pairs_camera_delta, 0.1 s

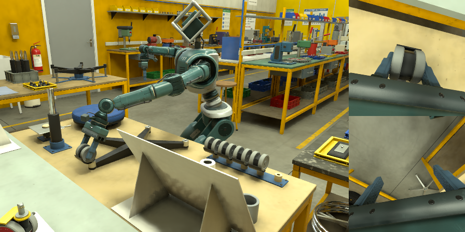R -221 -288 2055, -1 95 30, 12 30 -95, 110. L -357 151 1098, -38 92 -13, -73 -22 65, 53. Base. Camera 556, 1 -95 -30

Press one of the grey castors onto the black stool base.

R: position x=+0 y=+0 z=-1 | L: position x=+2 y=-2 z=+1 rotation rx=+0.1 ry=+0.0 rz=-0.2 grip=-10 | base forward=+0 left=+0 turn_left=+0.0
